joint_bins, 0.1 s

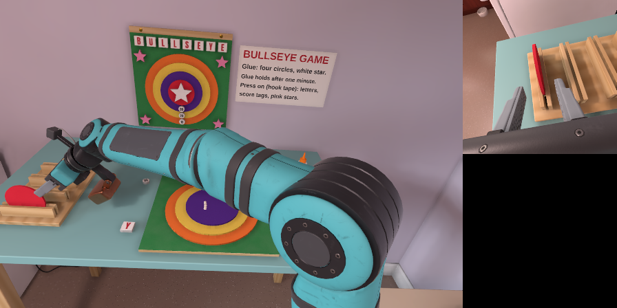R joints -64 8 99 47 42 110, 303 765 117, -20 73 -65, 96 28 2, 42. Camera -145 188 600, 84 18 -52, 25 -96 8

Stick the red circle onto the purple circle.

128 128 128 128 128 128 97
